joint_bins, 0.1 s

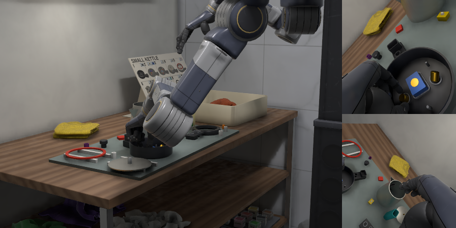R joints 61 83 -62 118 78 -87 30, 439 -186 331, 0 0 -100, 92 38 0, 96, tips 15 -12 123, 21 106 124, 4 106 125, -13 107 122, -28 104 102. L joints 48 38 -95 98 15 -62 39, 478 71 34, 2 -1 -100, -95 30 -2, 9, tips 15 -30 124, 15 -64 125, 7 -43 70, -10 -40 63, -21 -39 56. Torso joints 673. Base. Camera -445 1311 456, 54 -82 -20, -83 -55 -1

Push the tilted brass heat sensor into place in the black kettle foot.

128 128 128 128 128 128 128 255 128 128 128 128 128 128 128 128 128 128 128 128 128 128 128 124 129 131 130 129 124 129 26 128 128 128 128 128 128 127 128 129 128 128 128 128 128 129 128 128 128 128
